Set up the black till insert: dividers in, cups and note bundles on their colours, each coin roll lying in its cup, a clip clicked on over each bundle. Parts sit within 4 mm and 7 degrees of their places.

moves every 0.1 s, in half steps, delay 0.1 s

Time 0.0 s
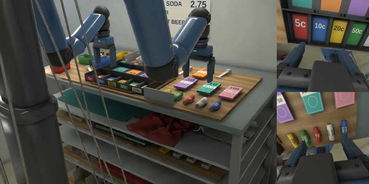C523 R553602516500600500576500435094e514565450 L456602578500600500576500435094e424569509

hold
B502503500
B506511502
B512523503
B517534505
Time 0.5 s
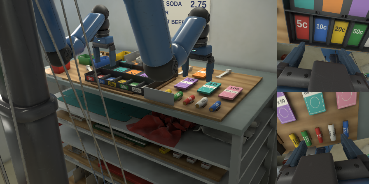C523 R552602520500600501577501436094e512565455 L455602581500600501577501436094e421569514

B522543506
L494506511 B526549507
B528554508
B528556508
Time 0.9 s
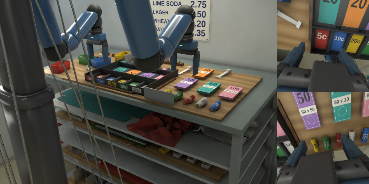C523 R540602546500600500578500437094e503565479 L442603605500600500578500437094e411569536

B528555508
B527552507
R500498497 B525548507
B521541506
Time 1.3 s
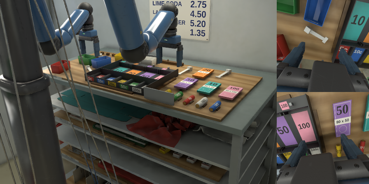C523 R529602570500600500579500439094e494565499 L429602627500600500579500439094e401569554

B517532505
B511522503
B506511501
hold
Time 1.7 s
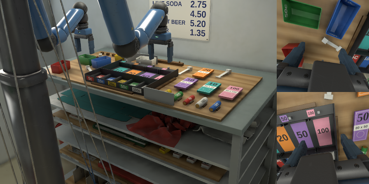C523 R521603585500600500580499440094e487565515 L421603641500600499580499440094e393569569

hold
hold
hold
hold
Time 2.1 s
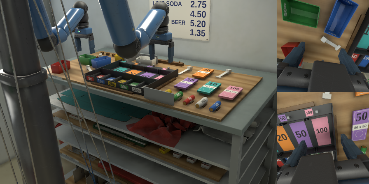C523 R522602583500600500580500440094e487565515 L422602639500600500580500440094e393569569

hold
hold
hold
hold
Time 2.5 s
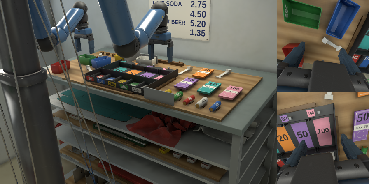C523 R522602584500600500580500440094e486565516 L421603640500600500580500440094e393569570

R500500490500506500460 L510498500502504501460
R498500483501512498460 L520502503503510500460
R495502474500518497460 L532502507503518500460
R494502465500526497460 L542502507504522501500
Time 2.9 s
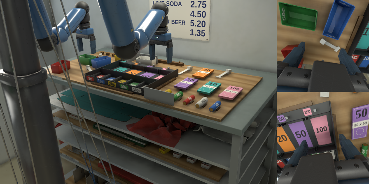C523 R522602581501600501576500435080e486566514 L425603640500600501577501436094e393569570

R491504456501532496461 L556502510504528501500
R492504448501536496500 L566504510507534500500
R493504447501538496500 L570504511507536500467
R493504447501538496500 L570504511507536500500
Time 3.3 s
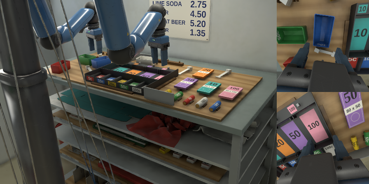C523 R520603570504600500554498416040e480569503 L440604643499600506557505418057e399567574

R493504447501538496500 L569504512507536500500
R492504448499538494500 L569504512507536500500
R490504447499536494500 L570502513507536500500
R490504447501536496500 L570504511506534499500
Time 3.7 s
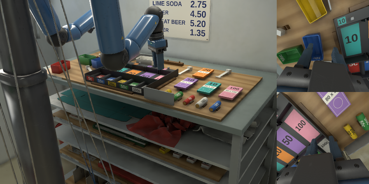C523 R518604560508600499531497405034e476570495 L453605645501599511535510407053e404566577

R491504446501538496500 L570504511506534499500
R491504446501538496500 L570504511507536500500
R491504446501538496500 L570502511507536500500
R493504447501538496500 L570502511507536500500
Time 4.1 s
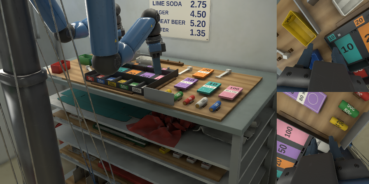C523 R516605546511599497499497400034e469571483 L471606648504599515506515401053e414561582

R492504448501536496500 L569504512507536500500
R490504447500536497500 L570504513507536500500
R491504446498538496500 L572504512507534500500
R491504446499538494500 L570504511507534500500
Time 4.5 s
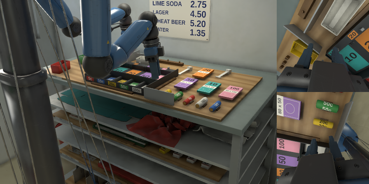C523 R514606536512599495474498403034e464570476 L484607650507598518482519404053e421557585

R492504448501538496500 L571504509506536499500
R492506451501536496500 L568502509506536499500
R493514462501526496500 L561502509507532500500
R494522475500516497500 L550502508506524499500
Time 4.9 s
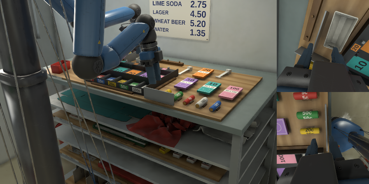C523 R512608525514599491448500414034e458568469 L500608652512597520457523413053e430550589

R497516488 L534500505504516498500
L520500503503510500500
L515500504502508501500
L513500502500506500500
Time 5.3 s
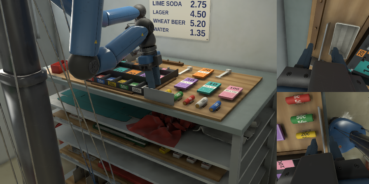C523 R512610523514599491444500417034e455567466 L507608654514597521446525420053e436545592

L507500500501504498500
hold
L498500499
hold
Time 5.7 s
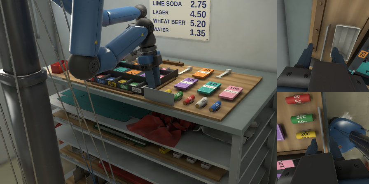C523 R512610523514599491445500417034e455567466 L508608654515597521445526421053e437544592

hold
hold
hold
L499498502
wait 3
L489512504
